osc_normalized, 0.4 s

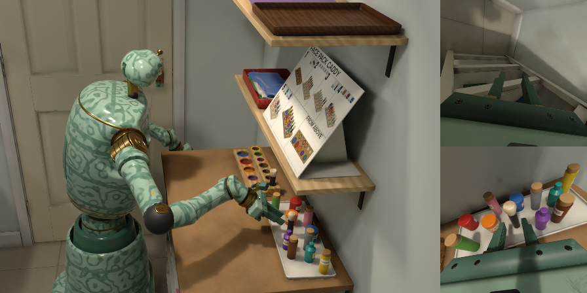R 622 -408 860, 83 -14 -54, -18 -98 -2, 33. L 410 333 623, 57 0 -82, 82 0 57, 35. Base. Camera 154 -1751 1896, 16 86 -48, 99 -16 4

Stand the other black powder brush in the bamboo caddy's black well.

[0.179, -0.036, -0.114, 0.000, 0.000, 0.000, 0.40, 0.000, 0.000, 0.000, 0.000, 0.000, 0.000, 0.36, 0.000, 0.000, 0.000]
